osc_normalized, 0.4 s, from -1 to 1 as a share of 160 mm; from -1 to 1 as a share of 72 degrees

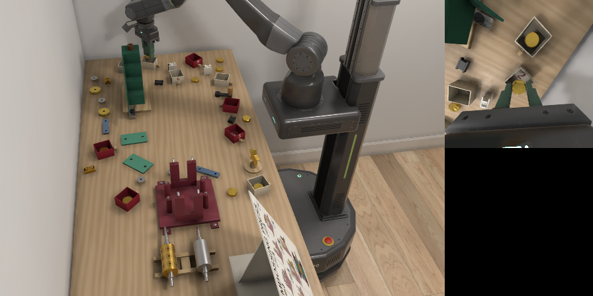R 581 -440 63, -1 0 -100, 50 -86 0, 30. Base. Camera 628 1318 1097, -15 -73 -67, -98 19 2

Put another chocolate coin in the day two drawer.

[0.009, 0.002, -0.020, 0.002, 0.000, -0.007, 0.50, 0.000, 0.000, 0.000]
